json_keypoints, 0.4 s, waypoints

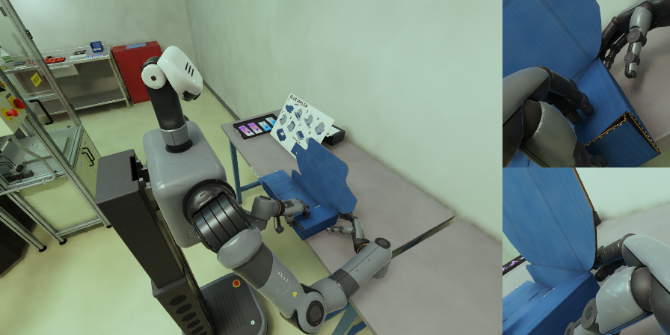R 548 -138 948, -32 87 -38, 90 40 16, 83, tips 17 0 125, 28 100 125, 6 99 125, -17 98 121. L 417 -69 957, 30 0 -95, -95 -3 -30, 50, tips 17 -14 124, 27 -80 125, 6 -80 125, -16 -80 121. Base. Camera 23 -527 1737, 30 70 -64, 90 -43 -5
{"right": {"points": [587.1, -242.3, 992.7, 502.1, -158.7, 939.5, 594.8, -117.3, 956.0], "thumb": [17.0, 0.1, 125.2], "index": [28.5, 100.3, 125.1], "middle": [5.6, 98.7, 124.6], "ring": [-17.2, 97.9, 121.1]}, "left": {"points": [381.7, -69.0, 1072.0, 384.0, -69.7, 947.0, 450.9, -67.8, 967.9], "thumb": [16.7, -13.5, 123.9], "index": [26.6, -80.5, 125.0], "middle": [5.6, -79.8, 125.1], "ring": [-15.6, -80.2, 120.9]}, "base": [0.0, 0.0, 0.000]}

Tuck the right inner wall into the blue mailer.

{"right": {"points": [558.5, -236.8, 978.9, 505.3, -134.6, 936.6, 555.6, -120.7, 939.2], "thumb": [18.7, 36.6, 124.2], "index": [26.6, 78.3, 128.3], "middle": [5.6, 90.2, 125.1], "ring": [-16.6, 97.1, 121.1]}, "left": {"points": [407.6, -45.5, 1063.3, 386.4, -58.1, 939.1, 465.9, -60.6, 951.9], "thumb": [16.7, -8.9, 123.8], "index": [26.9, -87.2, 124.8], "middle": [5.6, -85.3, 125.1], "ring": [-16.3, -85.2, 121.2]}}
